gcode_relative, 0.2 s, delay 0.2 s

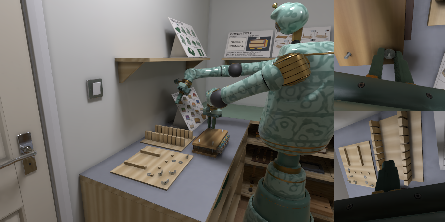R 660 -28 230, 23 50 -84, 14 -87 -48, 0. L 440 -83 81, 1 -1 -100, 97 -23 1, 20. Base. Camera 42 1115 507, 50 -83 -25, -85 -52 0

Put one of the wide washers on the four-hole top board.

T2 G91 G1 X0.6 Y0.5 Z-4.5 A0.0 B0.0 C0.0 S13.7
